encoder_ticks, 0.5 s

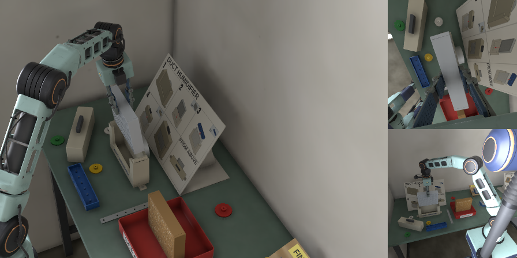R joints -36 35 9 74 -10 67 -44, 495 382 281, 12 1 -99, 99 0 12, 35. Torso joints 432. Base. Camera 20 -939 1507, 35 63 -69, 89 -45 5
1639,2442,2147,2885,1932,2811,1552,35,432,0,0,2048

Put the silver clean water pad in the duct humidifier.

1639,2448,2146,2921,1928,2769,1560,25,432,0,0,2048
